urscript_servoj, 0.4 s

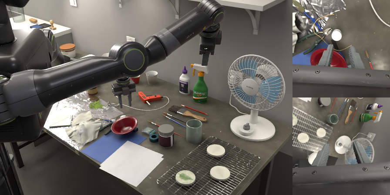R joints 98 -8 19 42 -92 43, 678 149 502, 5 50 -87, 15 85 50, 55. L joints -7 53 98 52 -87 -68, 356 511 105, 0 0 -100, 95 31 0, 36. Torso joints 804. Camera 462 -904 945, 0 87 -50, 100 -3 -5
servoj([1.7131, -0.1326, 0.3257, 0.7296, -1.6002, 0.7474]) # right
rq_move(128) # right
servoj([-0.1274, 0.9184, 1.7019, 0.9083, -1.5260, -1.1840]) # left
rq_move(171) # left
set_torso([0.804])

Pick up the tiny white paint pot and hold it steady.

servoj([1.7133, -0.1322, 0.3245, 0.7295, -1.5997, 0.7467]) # right
servoj([-0.1616, 0.8414, 1.6229, 0.8387, -1.4498, -1.3356]) # left
rq_move(135) # left
